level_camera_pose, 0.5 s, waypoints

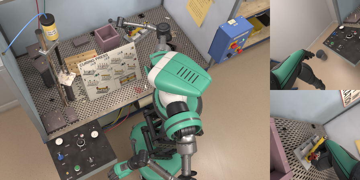R 18 1651 1520, 19 98 -9, 45 0 89, 4, tips 15 34 123, 16 60 125, 7 45 63, -10 43 56, -22 42 51. L -22 1503 402, 0 100 0, 97 0 25, 96, tips 15 12 123, 21 -106 124, 4 -106 125, -13 -107 122, -28 -104 102. Base. Camera 1758, 3 86 52, 100 -4 0
R504913630519598491545500589004t500500500i500500500m500500500r500500500l500500500 L495876351500600500597500525096t500500500i500500500m500500500r500500500l500500500 B500500500

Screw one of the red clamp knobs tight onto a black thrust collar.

R505913630505600497552500586008t500497500i500503500r500500501
